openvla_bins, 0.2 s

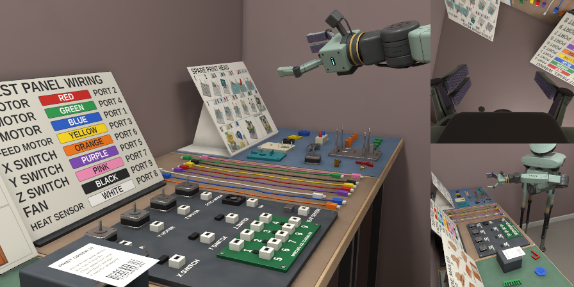R 178 -191 1052, -68 -3 73, -61 58 -54, 120. Base. Camera 1199, 0 -98 -22

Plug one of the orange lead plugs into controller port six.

119 150 114 105 101 108 255 128 128 128
